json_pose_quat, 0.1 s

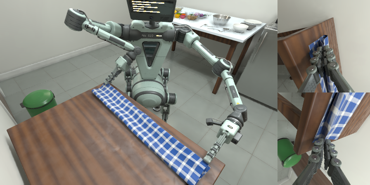R 407 -261 794, 43 -66 -62, 57 -33 75, 2. L 867 172 793, 67 -69 -26, 18 -19 96, 2. Camera 1164 -86 1339, -77 1 -63, -1 100 2
{"right": {"position": [0.407, -0.261, 0.794], "rotation": [0.435, 0.812, 0.384, 0.058], "gripper": 0.002}, "left": {"position": [0.867, 0.172, 0.793], "rotation": [0.563, 0.737, 0.298, 0.228], "gripper": 0.002}}

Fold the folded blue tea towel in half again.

{"right": {"position": [0.405, -0.259, 0.787], "rotation": [0.441, 0.810, 0.382, 0.060], "gripper": 0.004}, "left": {"position": [0.866, 0.175, 0.787], "rotation": [0.548, 0.748, 0.301, 0.223], "gripper": 0.000}}
